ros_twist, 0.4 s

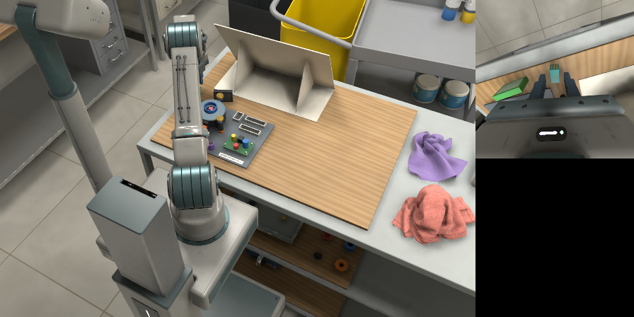R 589 347 59, 0 0 -100, 98 -22 0, 36. Base. Camera -467 -446 1180, 55 33 -77, 48 -88 -3

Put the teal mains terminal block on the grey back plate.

twist: {linear: {x: 0.000, y: -0.002, z: -0.042}, angular: {x: 0.00, y: 0.00, z: 0.00}}
gripper: {position: 0.036}
cmd_vel: {linear: {x: 0.000, y: 0.000}, angular: {z: 0.000}}
